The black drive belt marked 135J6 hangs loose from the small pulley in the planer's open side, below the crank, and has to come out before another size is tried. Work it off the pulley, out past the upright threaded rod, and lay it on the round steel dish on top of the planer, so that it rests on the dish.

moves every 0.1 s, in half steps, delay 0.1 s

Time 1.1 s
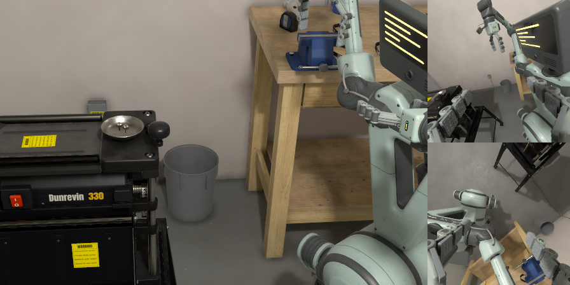C532 R573659629500600500437500577116e597638700 L594657540472522593596509527116e651719478

hold
R500506500 L500506500
R500520500e500518500 L500520500e500520500
R500536500e500536500 L500534500e500536500
R500544500e500544500 L498544499e500544500
R500544500e499542502 L500544500e500544500
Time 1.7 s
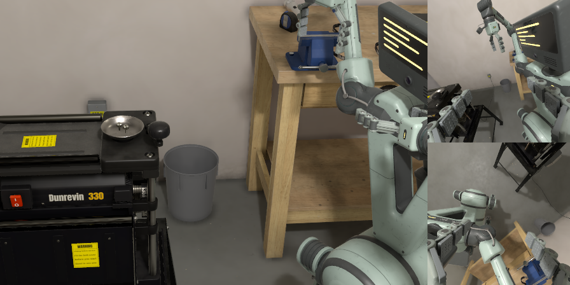C532 R573666629500600500437500577116e597645700 L594664540472522593596509527116e652726478

R500536500e500538500 L502538501e500538500
R500522500e502528497 L500522500e497524501
hold
hold
hold
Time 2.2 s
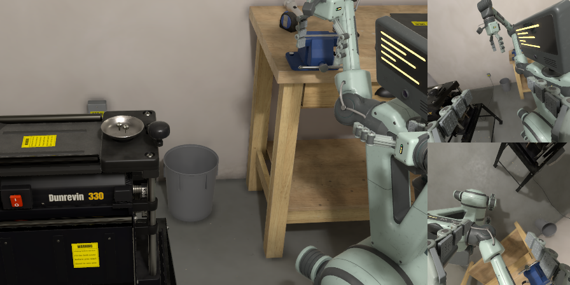C532 R573672629500600500437500578116e597651700 L594669540472522593596509527116e651732478

hold
L500502500
R493506496499500502460
R481520485498502506460e475508503
R467532474498504511460e451512502
R457540468498504515500e440512498
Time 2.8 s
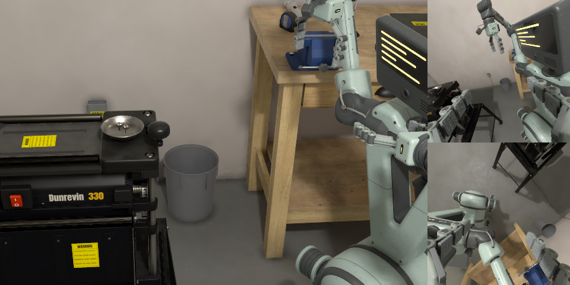C532 R571674628498600499437499578116e595651700 L595670540472522593596509527116e651732478

R448544462498504518500e436512493
R441550458500506519460e452504486
R435554454499506521460e470496481
R430556453499506523460e460498477
R426558453500508526460e456496472
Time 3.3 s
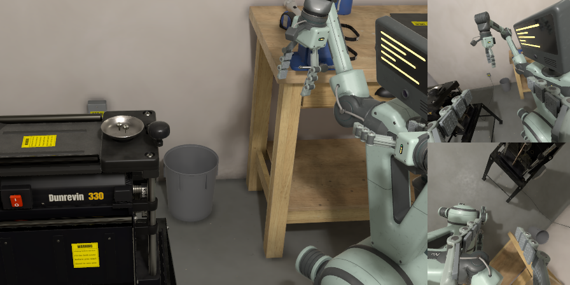C532 R556687617481598500442489581075e581653697 L594670540472522593596509527116e651732478

R424560452500508526460e450498466
R425560450500506526463e445500460
R422562451499506528500e433508455
R421562452501508529500e434510451
R423560454501508529500e434514447
